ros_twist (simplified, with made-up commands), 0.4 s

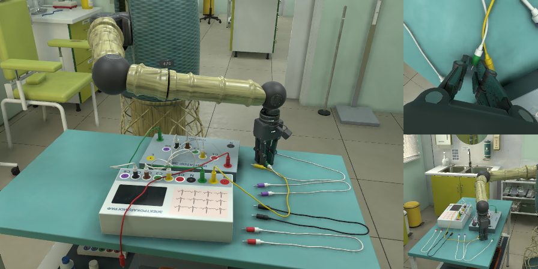R 672 248 18, -1 0 -100, 20 -98 0, 19. Camera 1601 -224 664, -85 23 -48, 25 97 2

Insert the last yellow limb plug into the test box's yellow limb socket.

twist: {linear: {x: 0.065, y: 0.012, z: -0.002}, angular: {x: 0.00, y: 0.00, z: 0.00}}
gripper: {position: 0.019}
